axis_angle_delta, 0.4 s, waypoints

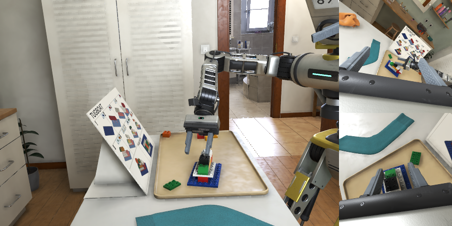R 549 -62 904, 49 55 -68, 75 -67 -1, 54. L 360 232 1216, 84 -41 -36, -25 -87 42, 110. Base. Camera 935 713 1263, -35 -90 -26, -93 37 -5

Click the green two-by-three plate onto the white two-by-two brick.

right position: 9.4 0.8 -3.2; rotation: -0.35 0.45 -0.82 28.2
left position: 0.0 0.0 0.0
base: 0.0 0.0 0.0
